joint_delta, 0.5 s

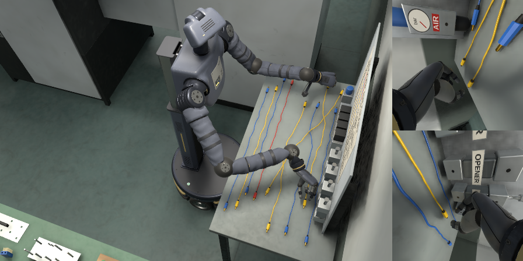R joints 46 37 -55 82 1 -79 24, 645 -371 50, 1 -71 -71, 100 1 0, 11, tips 15 28 125, 15 65 126, 6 44 74, -10 40 66, -21 39 60. L joints 26 15 -16 88 -21 -73 -8, 637 344 50, 8 70 -71, -99 12 0, 11, tips 15 -29 124, 15 -65 126, 6 -44 74, -10 -40 66, -22 -39 60. Torso joints 744. Base. Camera 582 -1163 1689, -27 50 -82, 94 34 -11

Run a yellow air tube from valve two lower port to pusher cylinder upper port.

R489492496478488525509501t500500500i500500500m500500500r500500500l500500500 L490497495481487524519500t500500500i500499500m500500500r500500500l500500499 B500500500
